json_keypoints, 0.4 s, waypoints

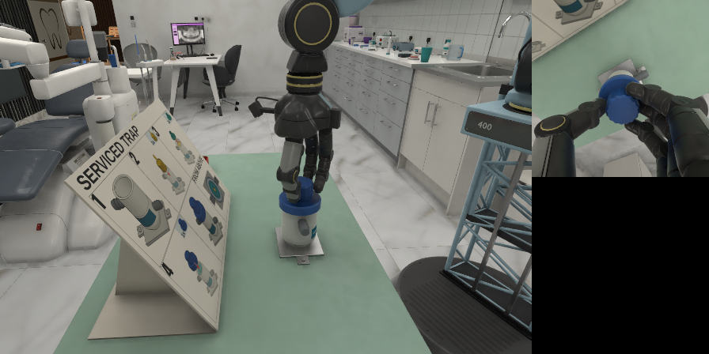R 750 -33 961, 0 0 -100, -79 -61 0, 43, tips 0 -31 175, 30 16 175, 0 35 179, -30 18 175. Camera 1037 428 1245, -38 -81 -45, -90 43 -1
{"arm": {"points": [749.8, -33.1, 1080.6, 774.6, -14.1, 960.6, 724.8, -52.1, 960.7], "thumb": [0.0, -30.7, 175.3], "index": [30.3, 16.3, 174.5], "middle": [0.0, 35.4, 178.7], "ring": [-30.3, 18.2, 174.7]}}

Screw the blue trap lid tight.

{"arm": {"points": [749.3, -35.3, 1080.5, 772.7, -34.2, 960.4, 725.1, -38.3, 960.6], "thumb": [0.0, -8.0, 167.5], "index": [30.3, 17.2, 174.6], "middle": [0.0, 13.5, 173.4], "ring": [-30.3, 16.3, 174.3]}}
